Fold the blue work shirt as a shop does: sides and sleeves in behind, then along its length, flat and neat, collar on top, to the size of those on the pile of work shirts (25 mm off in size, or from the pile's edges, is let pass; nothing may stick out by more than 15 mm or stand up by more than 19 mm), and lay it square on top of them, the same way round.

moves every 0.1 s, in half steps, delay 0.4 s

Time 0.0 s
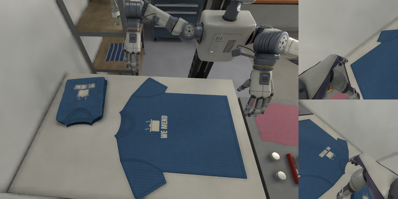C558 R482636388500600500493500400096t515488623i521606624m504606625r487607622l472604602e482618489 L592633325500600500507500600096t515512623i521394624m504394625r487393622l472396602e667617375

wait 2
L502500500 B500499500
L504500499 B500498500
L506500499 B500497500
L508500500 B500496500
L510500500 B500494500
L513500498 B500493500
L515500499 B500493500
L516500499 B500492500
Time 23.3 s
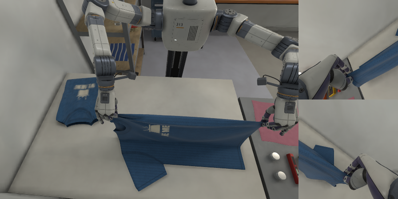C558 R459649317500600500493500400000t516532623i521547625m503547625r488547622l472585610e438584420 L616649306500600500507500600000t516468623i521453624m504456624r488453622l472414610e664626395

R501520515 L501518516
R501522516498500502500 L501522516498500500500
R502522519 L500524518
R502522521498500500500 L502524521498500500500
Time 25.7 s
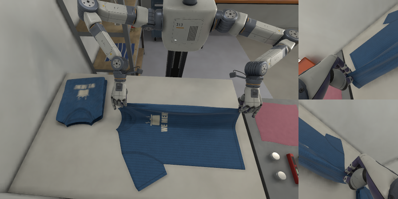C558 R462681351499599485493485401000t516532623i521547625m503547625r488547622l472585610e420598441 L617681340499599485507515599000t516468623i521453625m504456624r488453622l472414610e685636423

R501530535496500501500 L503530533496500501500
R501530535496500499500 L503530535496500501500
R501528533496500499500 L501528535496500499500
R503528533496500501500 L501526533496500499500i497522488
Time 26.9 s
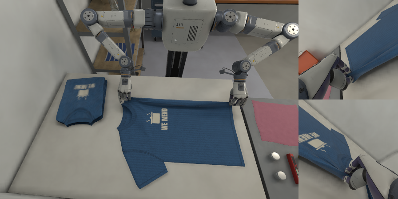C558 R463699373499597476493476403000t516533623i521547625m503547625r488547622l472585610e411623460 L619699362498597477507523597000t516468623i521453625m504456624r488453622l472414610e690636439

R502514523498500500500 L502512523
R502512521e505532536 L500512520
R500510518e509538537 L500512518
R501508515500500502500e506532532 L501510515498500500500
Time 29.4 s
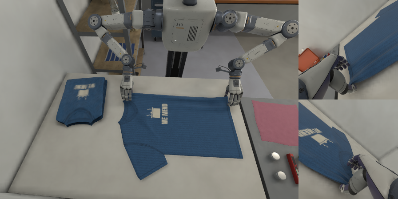C558 R464706383498597474493474404063t515508624i521586625m504585625r487586622l473588610e412639478 L620706373499597474507526596063t515492625i521415625m504414626r487414622l472412610e692635444

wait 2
R502496502 L500496502
R503490507 L501492504500500502500
R502482509 L502482509
R500476512498500500500e512524541 L502478509
R500480510e513526537 L501484506
hold
R500498500
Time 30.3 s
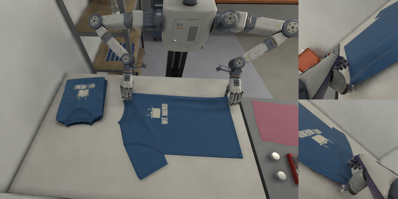C558 R464705384498597474493474404063t515508624i521586625m504585625r487586622l473588610e413640479 L620705373498597474506526596063t515492625i521415625m504414626r487414622l472412610e692634445

hold
R500500500
R501492494502500498500 L499492496502500500500
R500480488506500499500e494492480 L498480487506500499500
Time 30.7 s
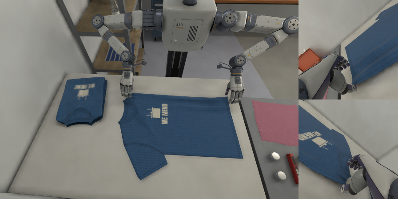C558 R464701386498596474493474404063t515508624i521586625m504585625r487586622l473588610e415644486 L620702375498597474506526596063t515492625i521415625m504414626r487414622l472412610e692632447

R497468477512500500500t500501500e489482465 L498466477511500498500
R496458469515500499500 L498456471515500499500
R498454461515500499500 L497452465515500499500
R499454453515500499500 L496452458513502498500
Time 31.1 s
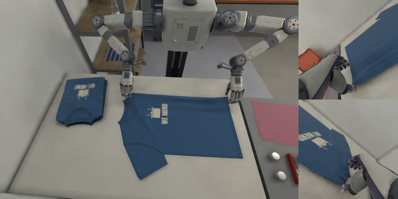C558 R464699385499597476493476403063t515508624i521586625m504585625r487586622l473588610e414643484 L620700373498597476506524597063t515492625i521415625m504414626r487414622l472412610e692632446

R497454446513500498500 L496454450512500500500
R496454440510500500500 L495454442510500500500
R495456436508500500500 L494454438508500500500e484508446
R495458432508500500500e516426432 L495458434506500499500e481502445
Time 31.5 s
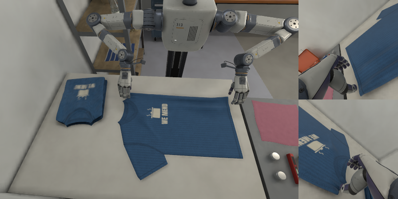C558 R464691379499599485493485401062t515508624i521586625m504585625r487586622l473588610e412636474 L619691368499599485507515599063t515492625i521415625m504414626r487414622l472412610e692632444

R496462430506500499500e522434433 L496464430506500499500
R496468430506500499500e525438436 L494468429508500500500
R495474432506500499500e529446439 L495474432506500499500
R496480438506500499500e527460446 L497480436504500499500
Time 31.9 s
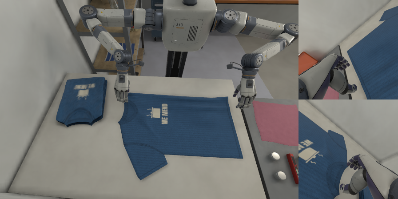C558 R463682366500600493493493401062t515508624i521586625m504585625r487586622l473588610e412617458 L618682355499600492507508599063t515492625i521415625m504414626r487414622l472412610e689634434

R497484446 L497486444504500499500
R497488456502500500500 L497490454504500499500
R497494475502500500500 L497494473
R498498489 L498496489
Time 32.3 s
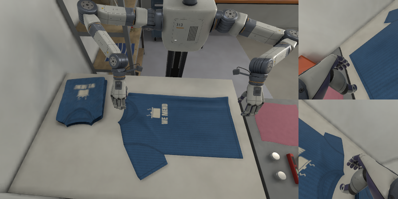C558 R462675349500600499493499400062t515508624i521586625m504585625r487586622l473588610e419602441 L617675339500600498507502600063t515492625i521415625m504414626r487414622l472412610e683635419

hold
hold
R500500500 L500502500
R500504492 L500506492
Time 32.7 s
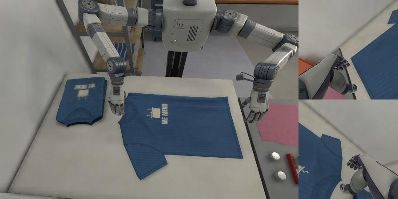C558 R462673343500600501493501400062t515508624i521586625m504585625r487586622l473588610e422599435 L617673332500600501508499600063t515492625i521415625m504414626r487414622l472412610e680636413

R500510482 L500512482
R500518471 L500518471
R499524463 L497524463
R499532455 L497532456
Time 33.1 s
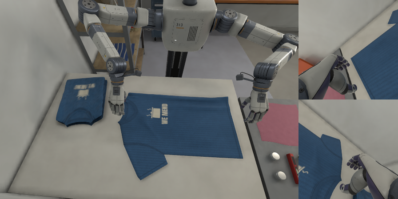C558 R462673343500600500493500400062t515508624i521586625m504585625r487586622l473588610e422599435 L617674332500600500507500600063t515492625i521415625m504414626r487414622l472412610e680636413

R497540453e533492448 L497540454
R499546455e533498448 L497548456500498502500
R500550459e528512451 L498552461
R499554467 L498554469498500500500
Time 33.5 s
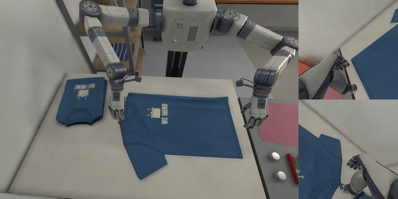C558 R461679335500600501493501400062t515508624i521586625m504585625r487586622l473588610e426599427 L616679324500600500507500600063t515492625i521415625m504414626r487414622l472412610e676638408

R499556475 L498554477
R500556482 L497556483
R501556486e516524471 L499556485
R500552490e527508467 L500554490
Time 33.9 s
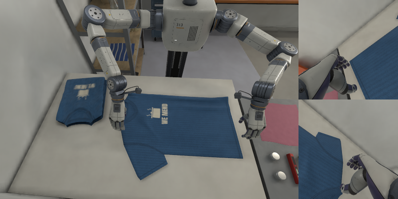C558 R461690326500600501493501400062t515508624i521586625m504585625r487586622l473588610e432601416 L616690316500600500507500600063t515492625i521415625m504414626r487414622l472412610e672643404

R502546492e538492465 L501546494
R501536496e537490469 L500536498
R500524498e527492479 L500524498
R500510500e515496489 L500512500
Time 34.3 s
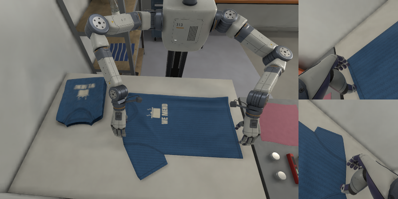C558 R461700323500600501493501400062t515508624i521586625m504585625r487586622l473588610e435605411 L616700313500600500507500600063t515492625i521415625m504414626r487414622l472412610e669647403

Re505498497
hold
hold
L500500500
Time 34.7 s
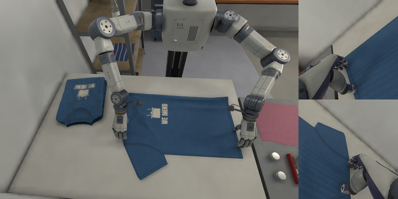C558 R462707322500600500493500400062t515508624i521586625m504585625r487586622l473588610e442604404 L616708312500600500507500600063t515492625i521415625m504414626r487414622l472412610e668650403

R500504500 L500502500
R500506500 L500506500
R498508500 L500506500
R498506500 L500506500
R500506500 L500506500
R500506500 L500508500
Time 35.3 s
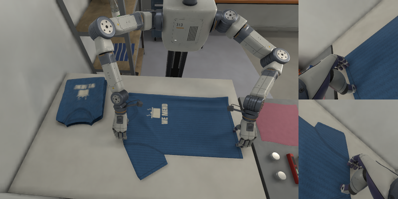C558 R462708322500600500493500400062t515508624i521586625m504585625r487586622l473588610e443604404 L616708312500600500507500600063t515492625i521415625m504414626r487414622l472412610e668650403

R500506500 L500508500
R500504502 L500506500
L500504500
hold
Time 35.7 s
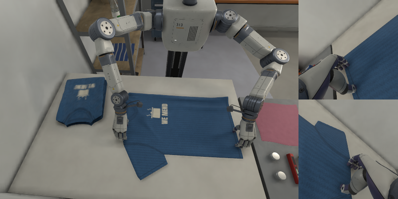C558 R461709322500600500493500400062t515508624i521586625m504585625r487586622l473588610e443605403 L616709312500600500507500600063t515492625i521415625m504414626r487414622l472412610e668651403

Lt500500499
hold
hold
R500502500 L500504500t500499500
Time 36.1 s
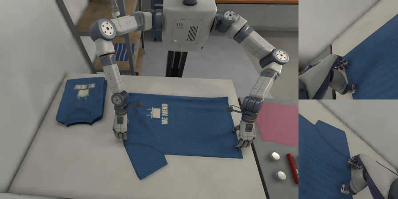C558 R461710322500600500493500400062t515508624i521586625m504585625r487586622l473588610e443605403 L616710312500600500507500600063t515492625i521415625m504414625r487414622l472412610e668651403

L500506500
R500502500
hold
hold
Re520484490
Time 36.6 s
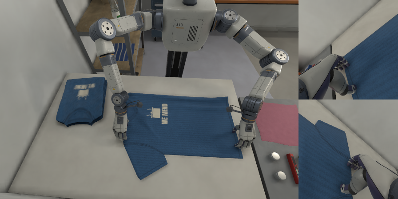C558 R461710323500600500493500400062t515508624i521586625m504585625r487586622l473588610e443605403 L616710312500600499507501600062t515492624i521415625m504414625r487414622l472412610e668651403

Lt500500501m501500500
Rt500499501
hold
hold
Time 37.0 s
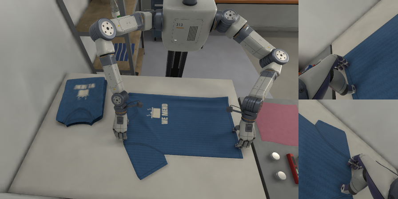C558 R461710323500600500493500400062t515508624i521586625m504586625r487586622l473588610e445603402 L616710312500600499507501600062t515492624i521415625m504414625r487414622l472412610e668651403

hold
Rt500500499 Lm499500500
hold
R500502500t500502500i500496501m500499500r500493500l500493500 Lt500500499
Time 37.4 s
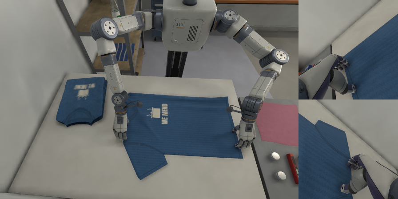C558 R461710323500600500493500400063t515508625i521586625m504586625r487586622l473588610e446602402 L616710312500600499507501600062t515492625i521415625m505415625r487414622l472412610e668651403

R500502502t500507500i500493500m500496500r500492500l500492500 L500508500
Rt500505500i500495500m500497500
Ri500497500m500497500r500496500l500498499 Li501500501
Ri500497500m500497500r500496500l500497499
Rl500497500
Rr500497500
